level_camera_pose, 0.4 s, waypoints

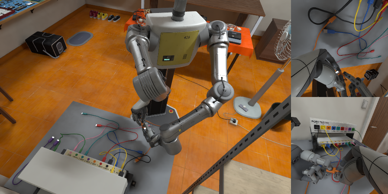R 9 814 498, 12 90 -43, -88 -11 -47, 0, tips 17 43 133, 19 58 134, 7 47 76, -11 43 68. L 24 814 479, -51 0 86, 12 -99 7, 0, tips 18 -40 122, 19 -60 123, 7 -49 68, -11 -46 60. Base. Camera 923, 3 76 65, 100 -4 0
R502703375512590457412489453000t500500500i500500500m500500500r500500500 L506704370449500586512401507000t500500500i500500500m500500500r500500500 B500500500

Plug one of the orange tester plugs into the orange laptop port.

R502703374512590457412489453004t499493501i497506501m500500504r500500503 Lt500489496i501507497m500501501
